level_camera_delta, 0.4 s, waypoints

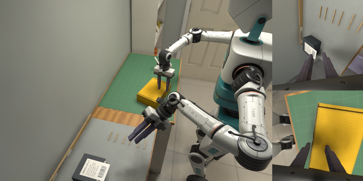R 199 767 899, 7 100 -4, -84 8 53, 50. L -3 661 423, -67 69 -27, 69 72 10, 30. Base. Camera 851, 1 66 75, 100 -1 0

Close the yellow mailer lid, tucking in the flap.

R501466507499500500501 L479499433474515510500 B500500500
